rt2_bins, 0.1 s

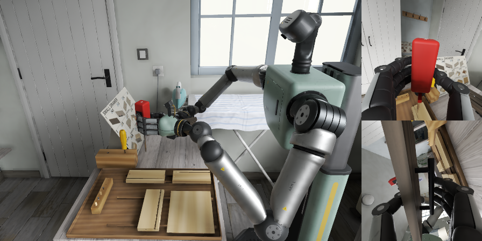R 550 -205 157, 33 94 0, -31 11 -94, 47, tips 0 -33 145, 23 32 146, 0 32 146, -23 32 146. L 632 79 343, 90 -44 2, -44 -90 3, 35, tips 0 28 145, 23 -25 146, 0 -25 146, -23 -25 146. Base. Camera 449 914 725, 5 -91 -42, -100 -5 -2

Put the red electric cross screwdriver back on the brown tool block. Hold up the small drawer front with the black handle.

0 125 125 133 133 142 128 189 128 128 128 128 128 128 128 128 128 128 128 128 128 147 126 128 128 126 214 128 128 128 128 128 128 128 128 128 128 128 128 128 128 128
